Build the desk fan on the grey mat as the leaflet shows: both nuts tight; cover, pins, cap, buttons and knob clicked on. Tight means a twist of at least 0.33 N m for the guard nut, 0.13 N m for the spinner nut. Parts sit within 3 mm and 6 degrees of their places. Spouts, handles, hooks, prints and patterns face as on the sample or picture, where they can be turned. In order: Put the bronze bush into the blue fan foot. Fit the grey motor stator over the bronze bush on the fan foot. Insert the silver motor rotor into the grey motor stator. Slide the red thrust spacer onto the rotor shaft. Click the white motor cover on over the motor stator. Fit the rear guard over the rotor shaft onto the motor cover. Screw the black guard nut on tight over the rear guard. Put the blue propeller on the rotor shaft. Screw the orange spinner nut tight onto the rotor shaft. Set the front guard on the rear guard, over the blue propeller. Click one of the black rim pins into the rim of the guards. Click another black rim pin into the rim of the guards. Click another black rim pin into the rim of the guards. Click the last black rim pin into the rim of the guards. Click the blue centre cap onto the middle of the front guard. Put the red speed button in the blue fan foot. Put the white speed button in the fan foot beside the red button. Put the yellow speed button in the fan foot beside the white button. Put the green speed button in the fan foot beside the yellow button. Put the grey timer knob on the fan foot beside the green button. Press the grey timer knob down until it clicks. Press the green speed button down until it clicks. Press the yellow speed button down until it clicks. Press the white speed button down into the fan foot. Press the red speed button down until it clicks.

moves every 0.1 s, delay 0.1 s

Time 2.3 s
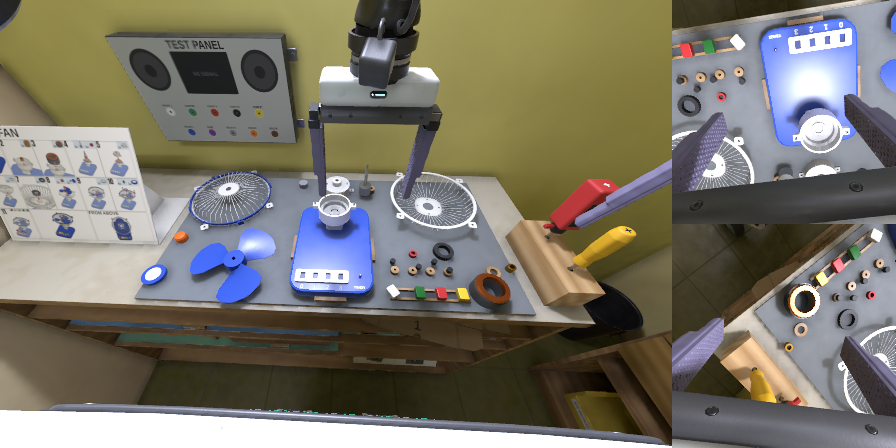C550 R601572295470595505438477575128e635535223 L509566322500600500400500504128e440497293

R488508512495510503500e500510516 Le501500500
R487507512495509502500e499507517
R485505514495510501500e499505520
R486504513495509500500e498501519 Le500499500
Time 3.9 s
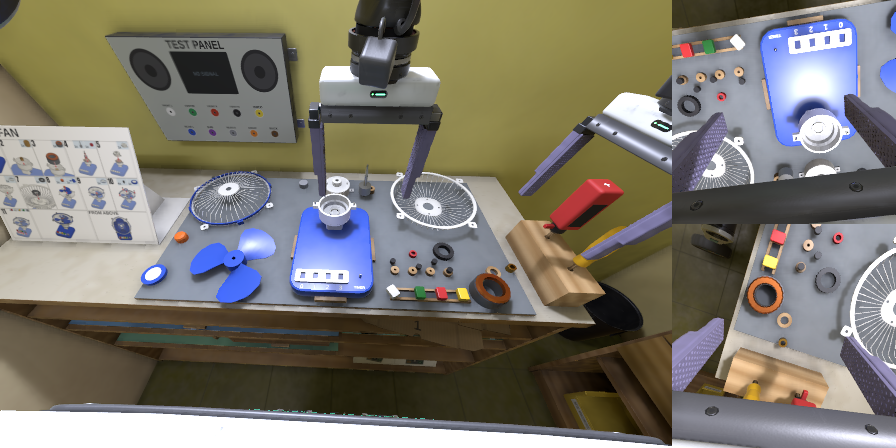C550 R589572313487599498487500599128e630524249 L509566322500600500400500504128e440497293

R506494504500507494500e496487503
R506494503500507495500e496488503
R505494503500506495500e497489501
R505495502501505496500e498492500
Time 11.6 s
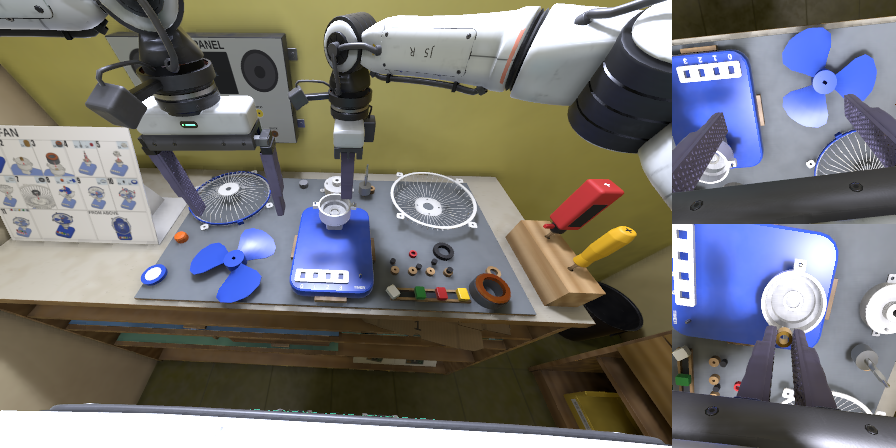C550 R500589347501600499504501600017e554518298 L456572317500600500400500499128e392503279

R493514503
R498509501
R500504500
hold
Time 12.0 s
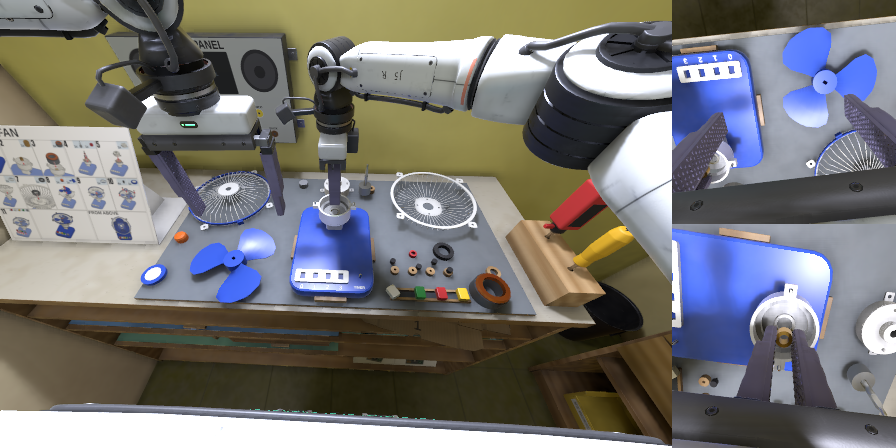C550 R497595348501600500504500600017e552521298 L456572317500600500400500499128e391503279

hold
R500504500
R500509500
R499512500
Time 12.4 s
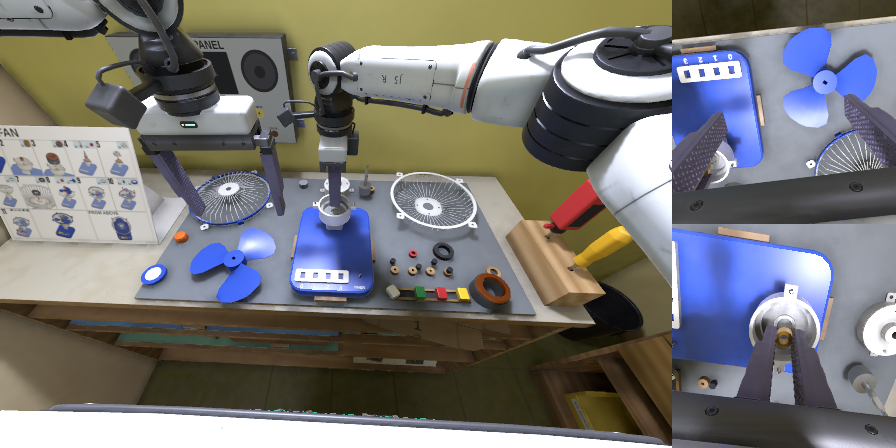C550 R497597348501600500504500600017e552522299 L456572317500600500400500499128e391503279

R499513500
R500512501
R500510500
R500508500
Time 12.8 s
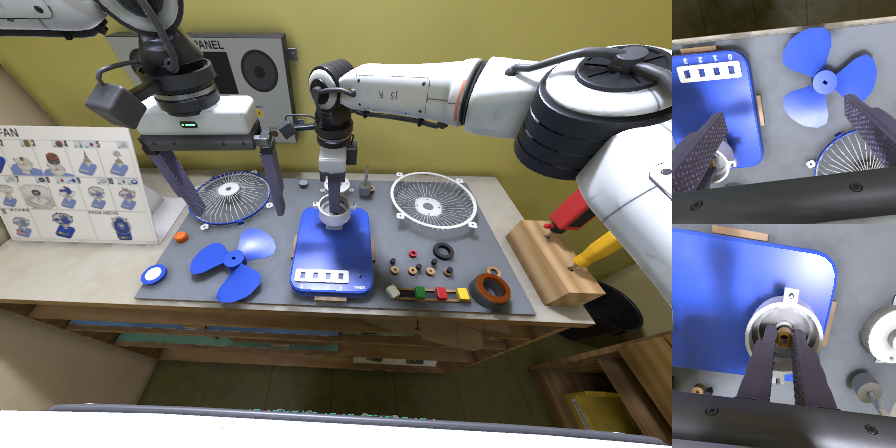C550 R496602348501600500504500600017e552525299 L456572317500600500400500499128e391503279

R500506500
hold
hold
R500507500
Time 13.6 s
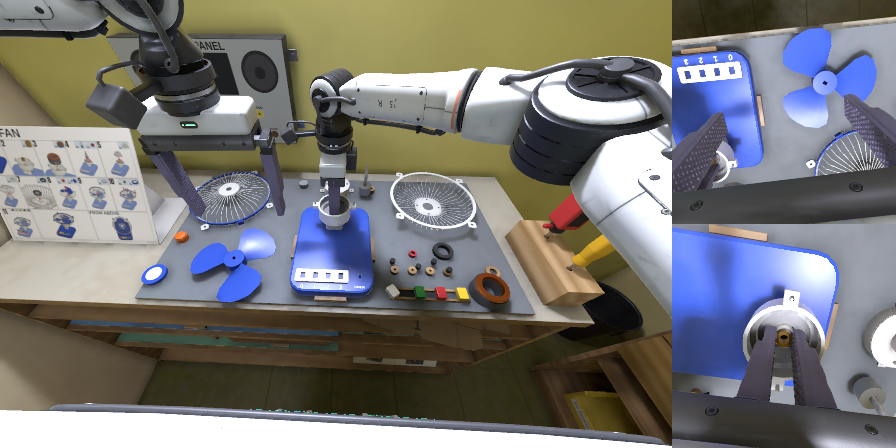C550 R496604349500600500503500600017e552526300 L456572317500600500400500499128e391503280

R501525500
hold
R501526499
hold
hold
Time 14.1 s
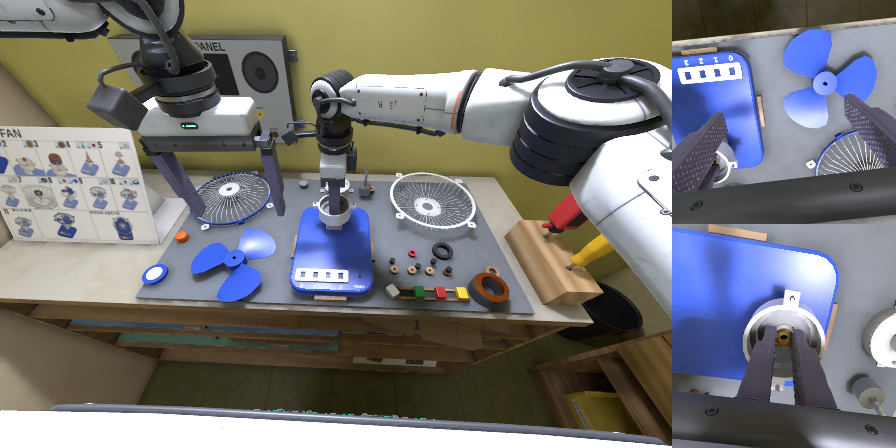C550 R496604349500600501503499600017e552526301 L456572317500600500400500499128e391503280

R501522500
R501518500499500500500
R500512500
R500507500500500500500
R500504500
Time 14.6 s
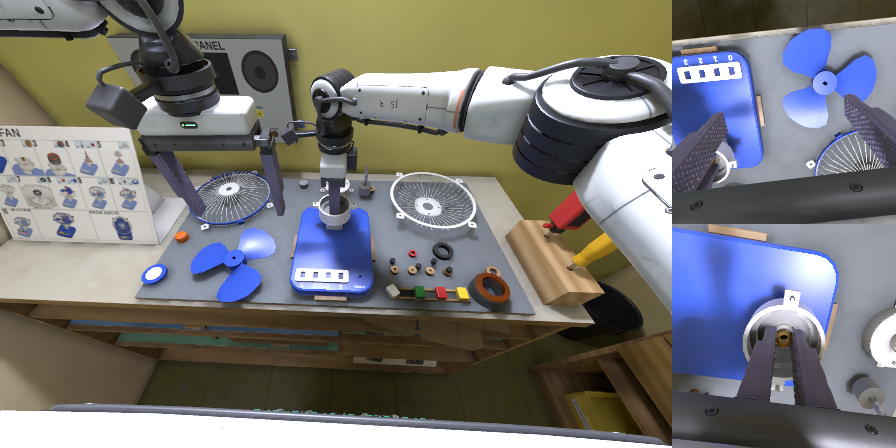C550 R496604348500600501503499600017e553525300 L456572317500600500400500499128e391503280

R500502500
hold
hold
R500501500500500500510
R500501500500500500509
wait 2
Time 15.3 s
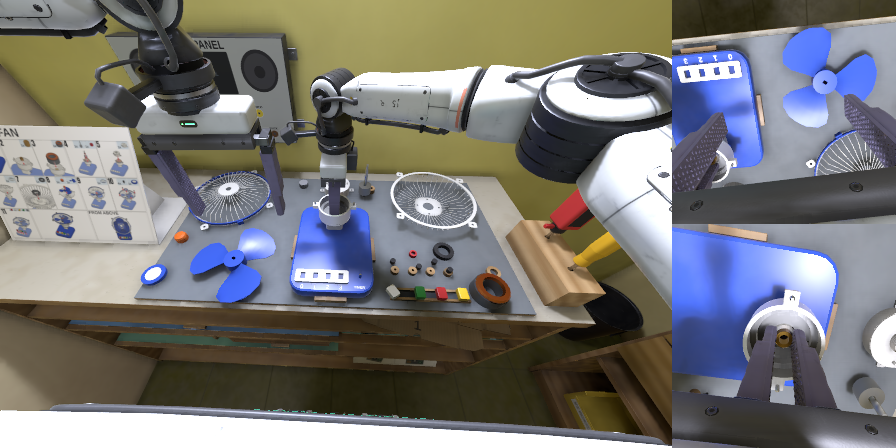C550 R496604348500600501503499600017e553525299 L456572317500600500400500499128e391503279

hold
R500501500
R500497500
R500491500
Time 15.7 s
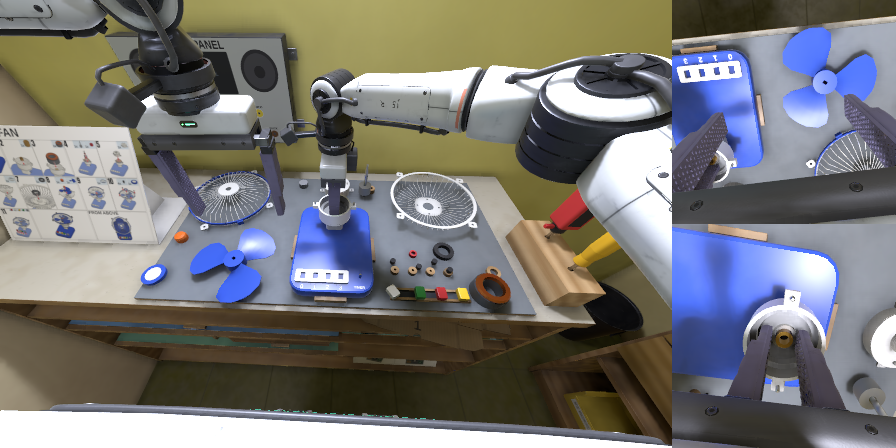C550 R496604348500600501503499600026e553525299 L456572317500600500400500499128e391503279

R505482498
R513474493e516479496
R524473487
R535481480
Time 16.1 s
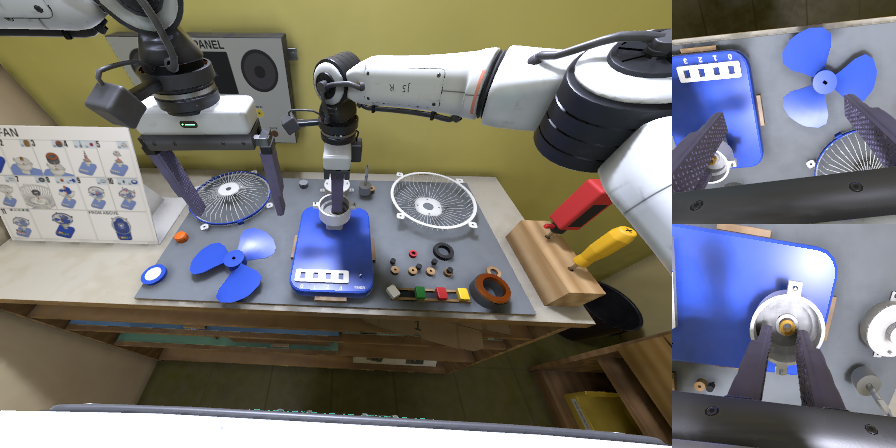C550 R500595346500600501503499600026e561517298 L456572317500600500400500499128e391503279

R542489476499500500500
R545494476
R546496475
R546498475
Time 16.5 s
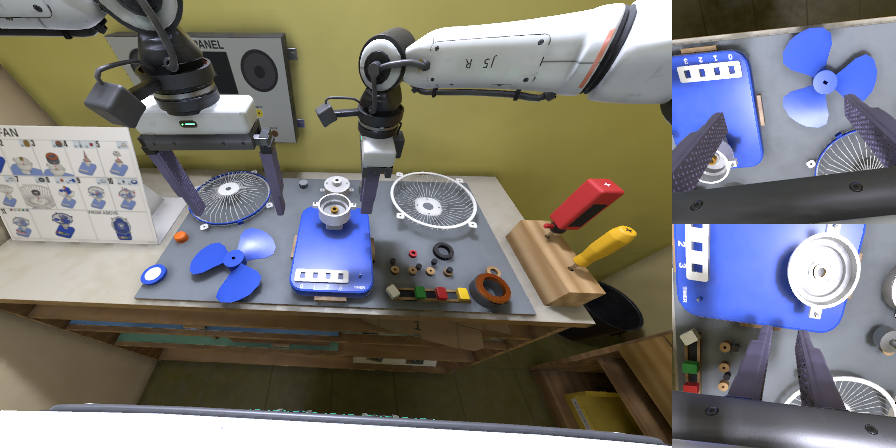C550 R519590336499600502503499600026e583512291 L456572317500600500400500499128e391503279

R546500475
R546502475e542498475
R546502476e539499473
R545503475
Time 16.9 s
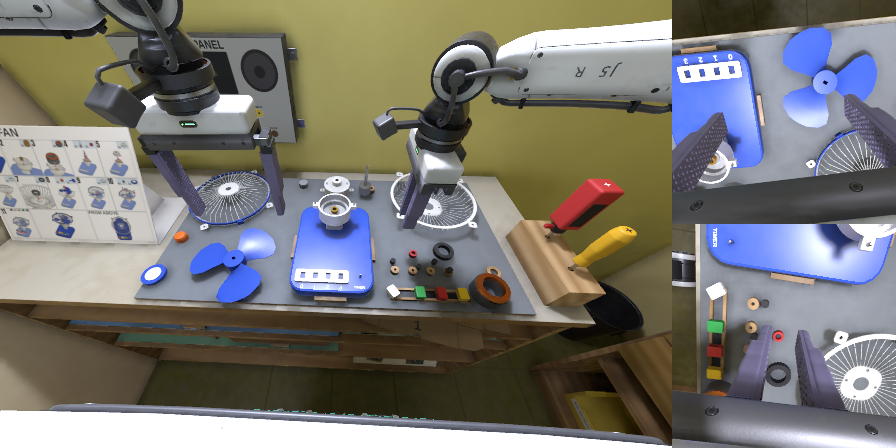C550 R539590325499600501503499600026e603511280 L456572317500600500400500499128e391503279

R545505475
R545506476
R545507476
R545509476
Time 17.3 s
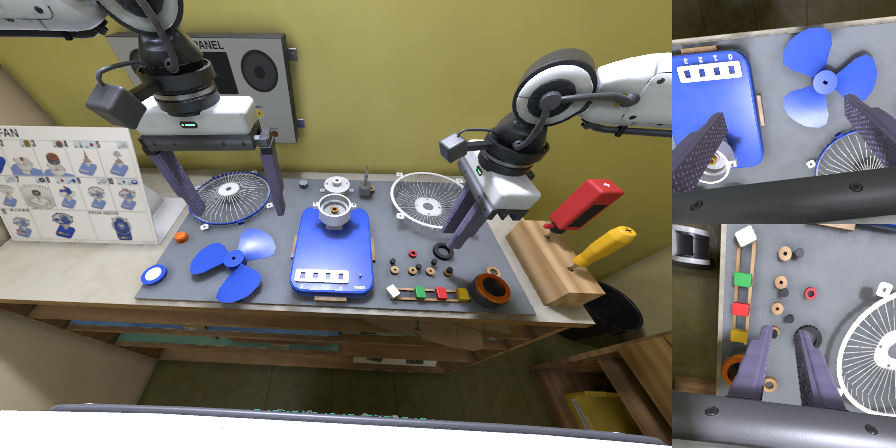C550 R559592314499600501503499600026e620517264 L456572317500600500400500499128e391503279

R542512477499500499500e525515463
R539514479e520515465
R530517483
R519520489
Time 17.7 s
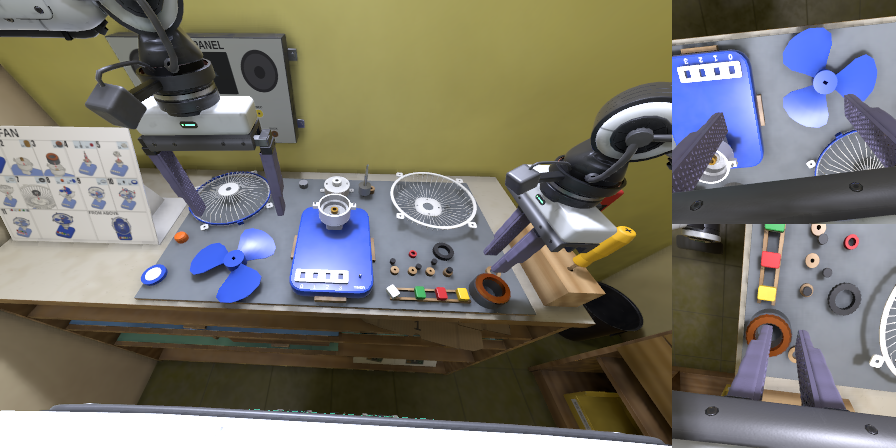C550 R577597305499600501503499600026e630524249 L456572317500600500400500499128e391503279

R510518495
R504513499
R501508500
hold
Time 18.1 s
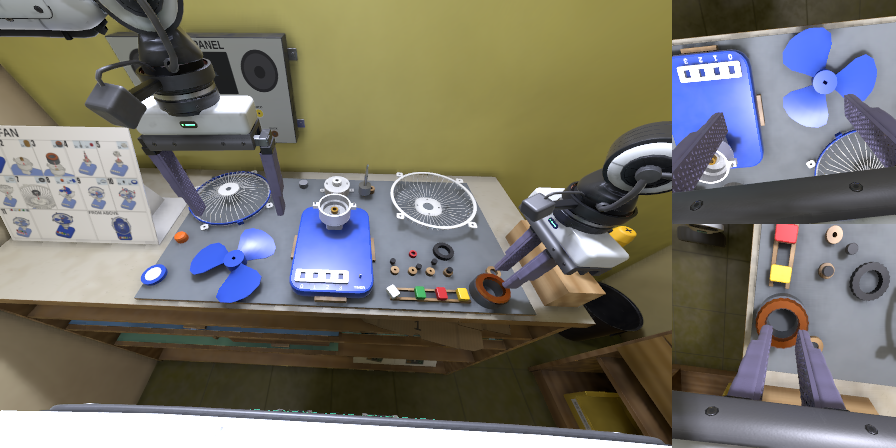C550 R581604302500600500503500600026e631527247 L456572317500600500400500499128e391503279

hold
hold
R500502500500500500540
R499504500500500500540
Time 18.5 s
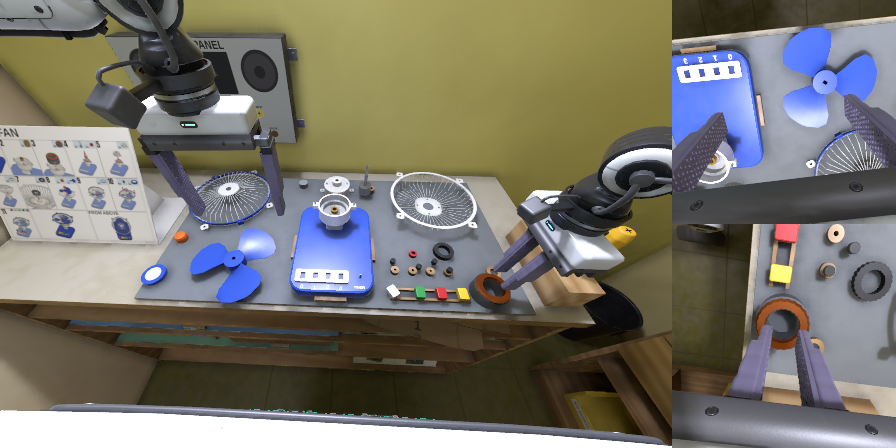C550 R581605302500600500503500600026e631527247 L456572317500600500400500499128e391503279

R499506499499500500540
R499506499499500500540
R500507499500501500540
R500507499500501500540
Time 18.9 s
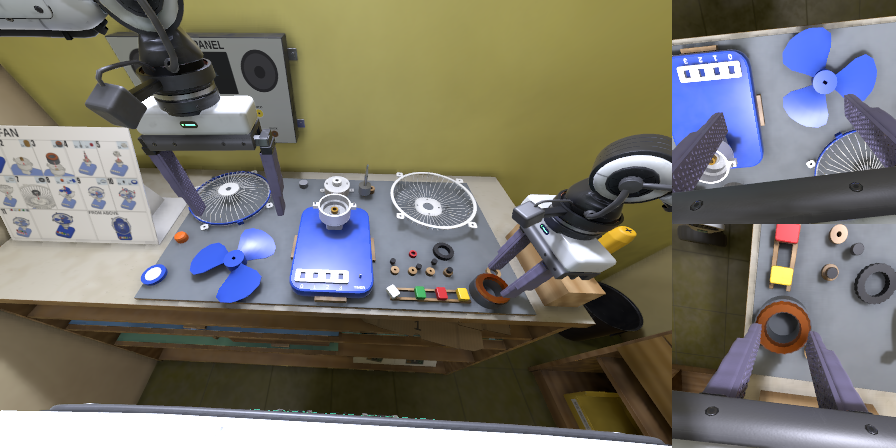C550 R581608302500600500504500600066e631527248 L456572317500600500400500499128e391503279

R499506499500500500524
R499506500
R500506500
R500507500
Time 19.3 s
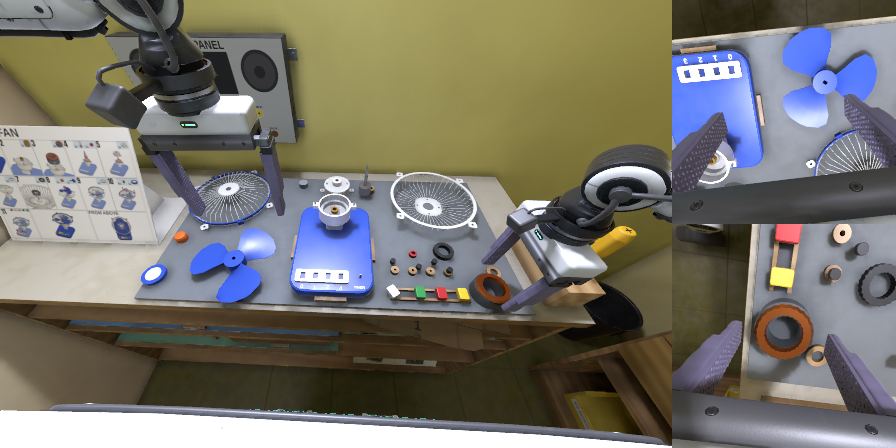C550 R581611302500600500504500600090e631528248 L456572317500600500400500499128e391503279

R500510500
R500513500
R500511500
R500508500
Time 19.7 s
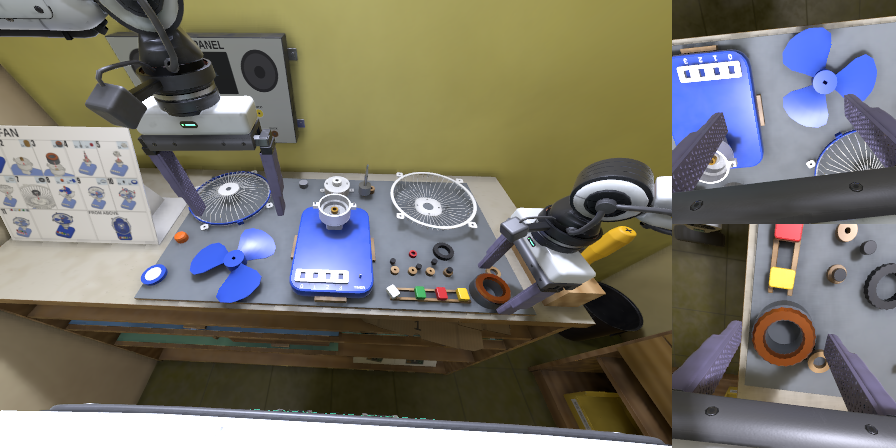C550 R580615302500600500504500600090e630529249 L456572317500600500400500499128e391503279

R500504500
hold
hold
R500500500500500500460
R500500500500500500460
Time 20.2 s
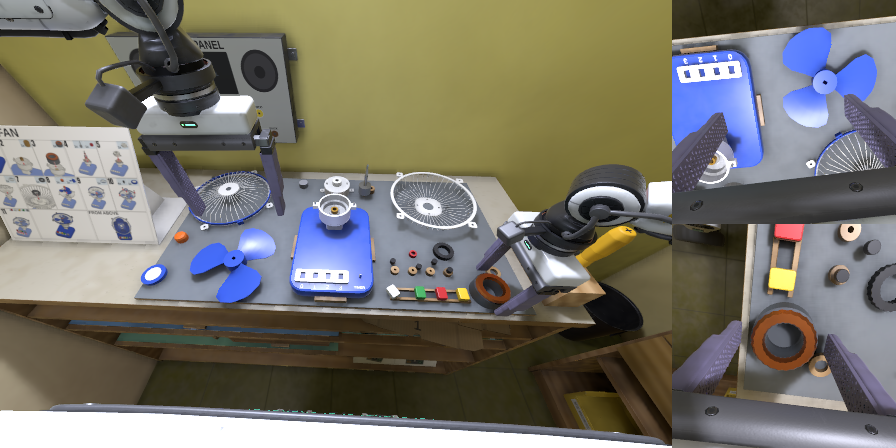C550 R580617302500600500504500600090e630530249 L456572317500600500400500499128e391503279

R500500500500500500460
R500500500500500500460
R500500500500500500490
R500500500500500500490
R500499500500500500490
R500493500
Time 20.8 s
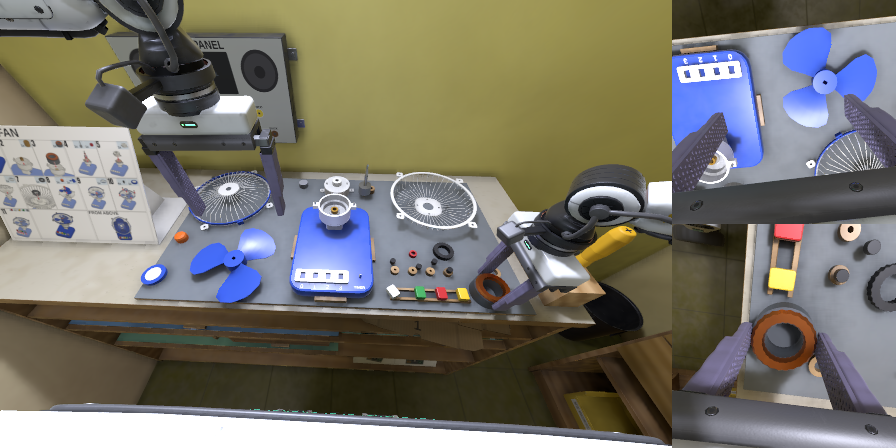C550 R580617302500600500504500600069e630530249 L456572317500600500400500499128e391503279

R499485501
R492474505e497487504
R482465510
R472466516
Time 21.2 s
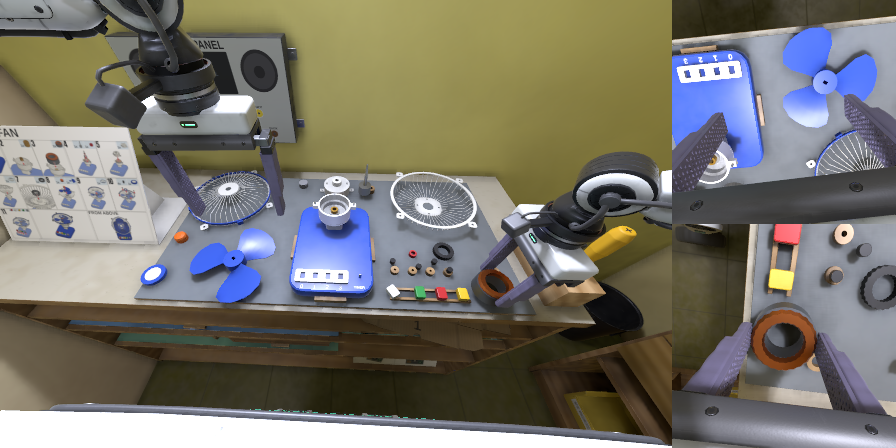C550 R578609303500600500504500600069e629525252 L456572317500600500400500499128e391503279

R463472521
R459477523
R457479523
R457481523e468483534
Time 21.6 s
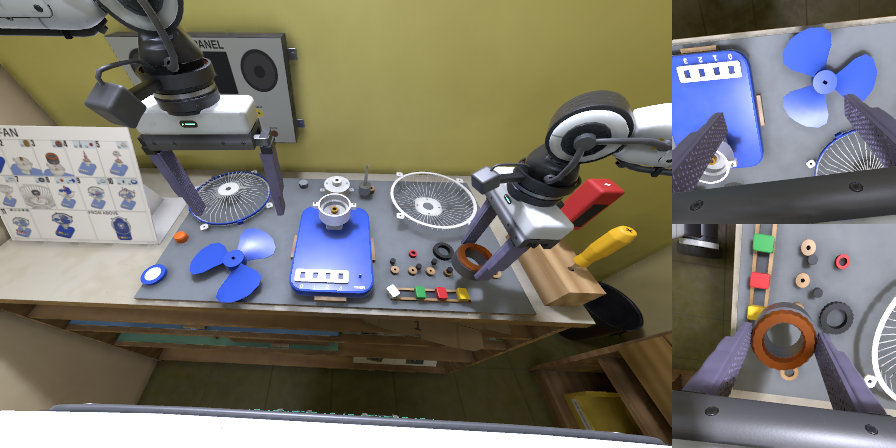C550 R562597312501600499504501600069e617517268 L456572317500600500400500499128e391503279

R457483524e466484532
R457484525e464488530
R456485524e462491528
R456486524e460493526
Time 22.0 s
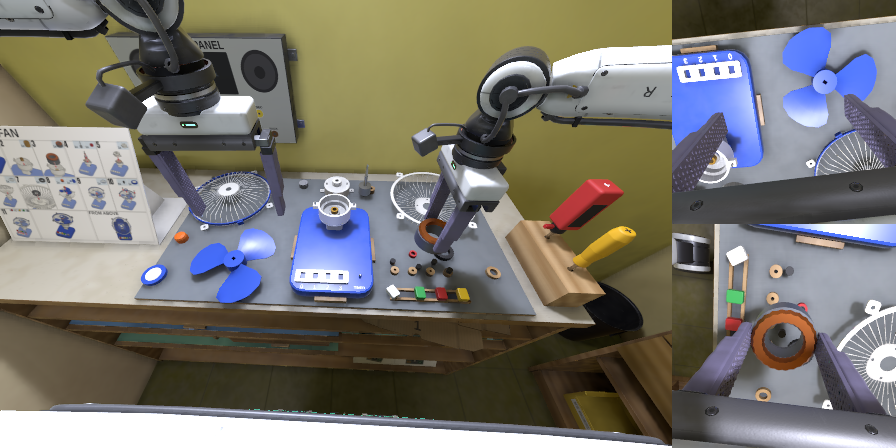C550 R542590323500600499504501600069e601511282 L456572317500600500400500499128e391503279

R456487525e458494523
R456489525e456497521
R456490525e455499518
R456491525
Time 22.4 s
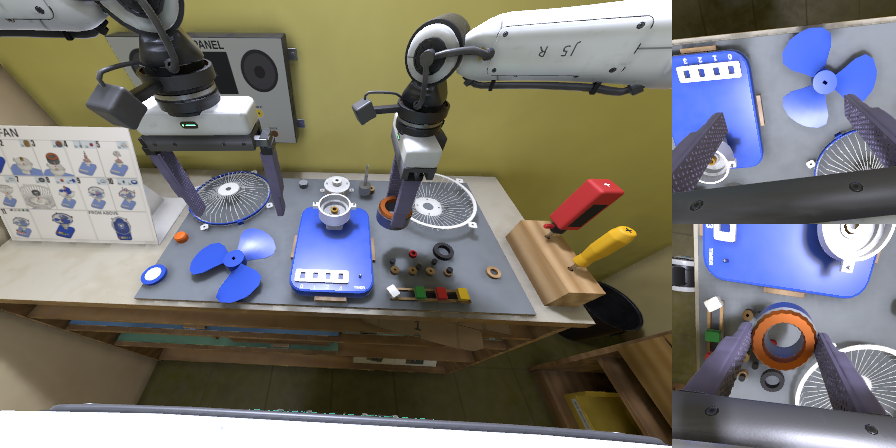C550 R523585333500600499504501600069e580510292 L456572317500600500400500499128e391503279

R456493525
R458496523
R462500522
R472507517
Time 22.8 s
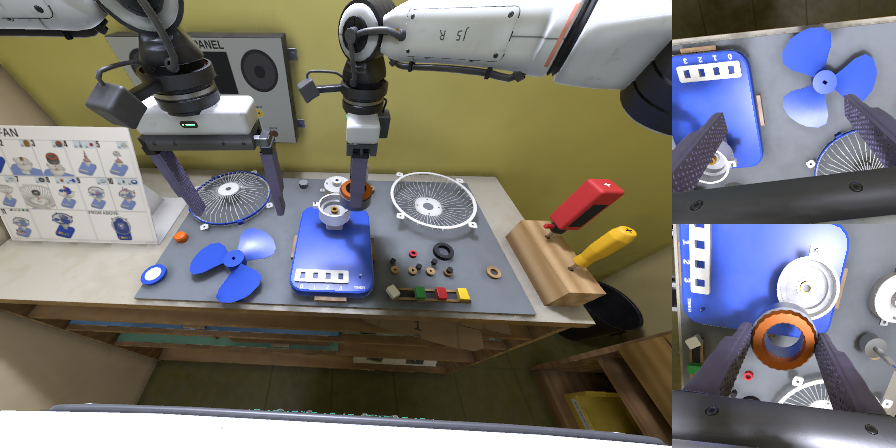C550 R503583344500600499504501600069e558514297 L456572317500600500400500499128e392503279

R482512512
R492512506
R498508502
R501503500
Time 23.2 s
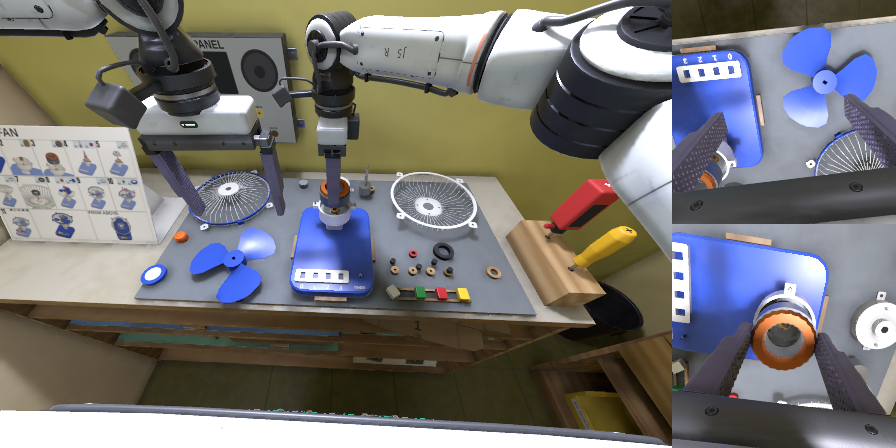C550 R496589348500600499504501600069e551518298 L456572317500600500400500499128e391503279

hold
hold
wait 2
R500502500
R500507500501500499500
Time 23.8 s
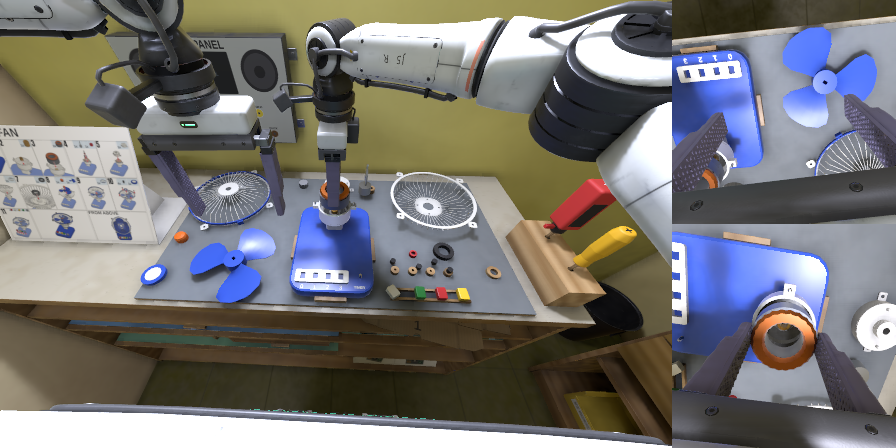C550 R496589348500600500504500600069e552519298 L456572317500600500400500499128e391503279

R500510500
R500511500
R500511499
R500511500
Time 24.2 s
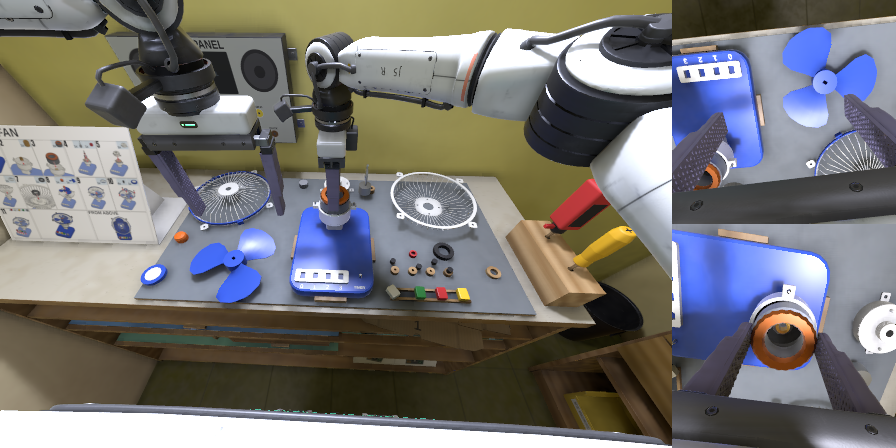C550 R496594348501600501504499600069e552521298 L456572317500600500400500499128e391503279

R500507500
R500504500
hold
hold
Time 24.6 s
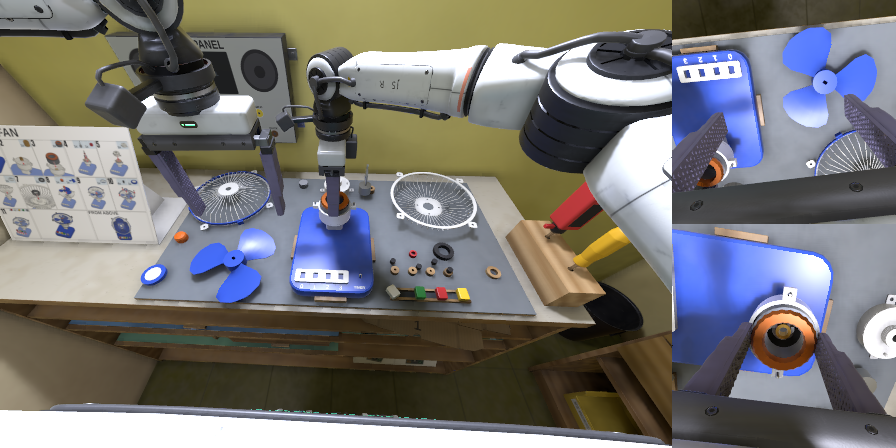C550 R496597348501600500504500600069e552522299 L456572317500600500400500499128e391503279

hold
R500503499500500499510
R500503499500500499509
hold
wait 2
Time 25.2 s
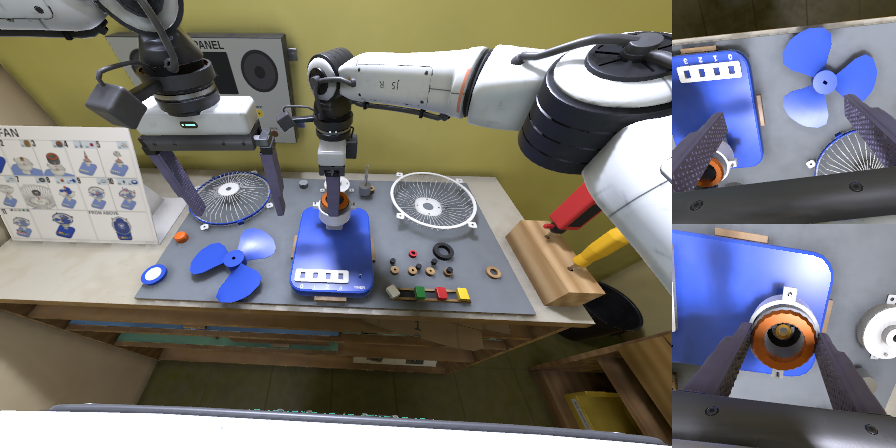C550 R496597348501600500504500600077e552522299 L456572317500600500400500499128e391503279

R500500500
R500496500 L498497500
R500490500 L494493500
R501482502501501501500 L485492499
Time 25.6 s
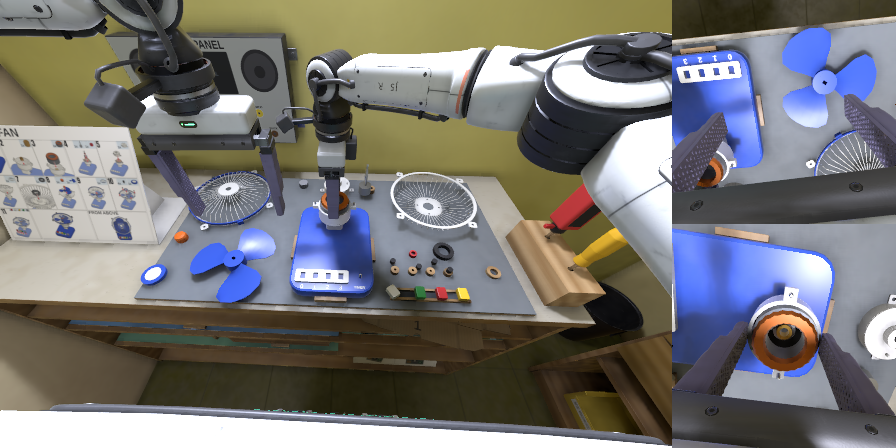C550 R496597348501600500504500600078e552521298 L456571317500600500400500499128e391503278

R504472504501503501500 L472496497
R508471507500507502500 L468502496
R511481510500512505500 L472508497e482508485
R513491512500515506500 L481511499
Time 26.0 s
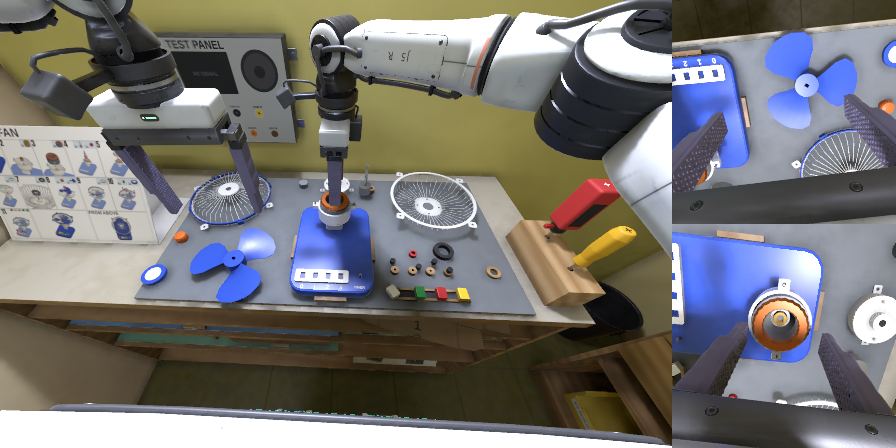C550 R499586350498600501512499599078e555517298 L444571316501600500400501499128e382506272

R513494513501516506500 L491510499
R512495513502516506500 L496507499
R513496512502516506500
R513497513502516506500e517495497
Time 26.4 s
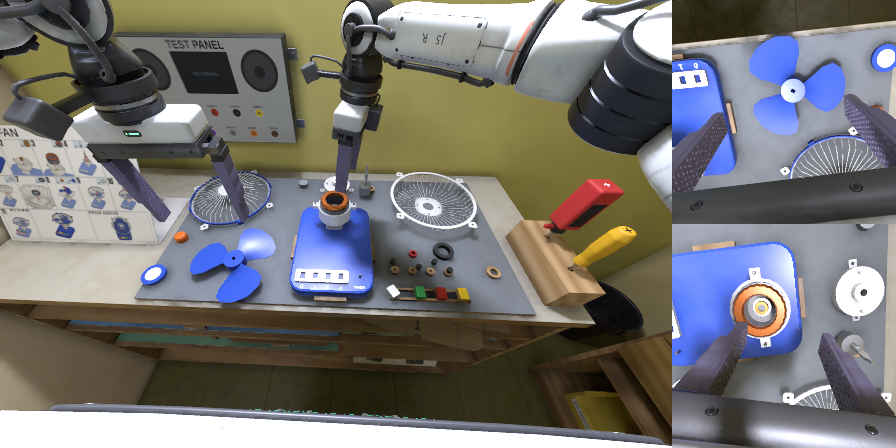C550 R504583356490599505535499593078e563516297 L440574315500600500400500499128e380508270

R513497514503516505500e516495497
R514497514503516505500e517497497
R514498514503516505500
R514499514504516505500
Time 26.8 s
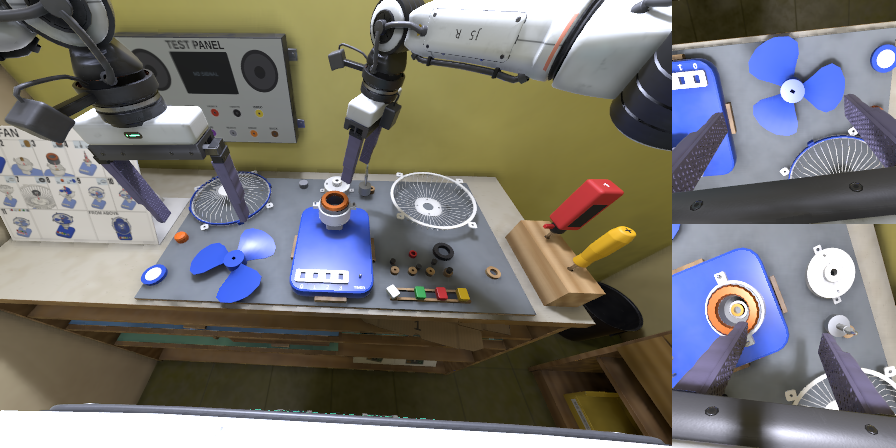C550 R510582362483598512558500582078e570515296 L440574315500600500400500499128e380508270

R514499514504516505500
R514500514504516504500
R514500515505516504500
R513501515505515504500
